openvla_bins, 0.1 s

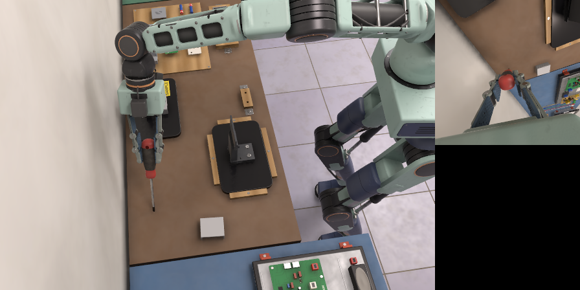R -167 20 1009, 1 84 54, 100 1 -2, 31. Base. Camera 1809, -2 -52 -85

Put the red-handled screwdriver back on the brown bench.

129 126 141 128 128 128 0 128 128 128
